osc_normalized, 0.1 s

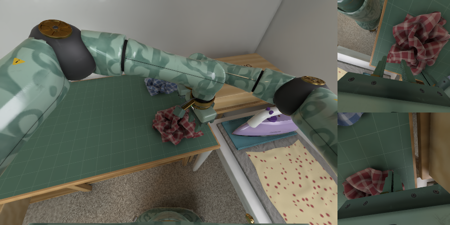R 583 -94 829, 0 0 -100, 25 -97 0, 2. L 438 -96 883, 0 0 -100, 93 37 0, 38. Base. Head 0 52. Camera 178 0 1281, 62 0 -78, 0 -100 0

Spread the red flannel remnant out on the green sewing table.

[0.015, 0.000, 0.006, 0.000, 0.000, 0.000, 0.94, 0.012, -0.030, -0.034, 0.008, -0.010, 0.046, 0.31, 0.000, 0.000, 0.000, 0.000, 0.000]
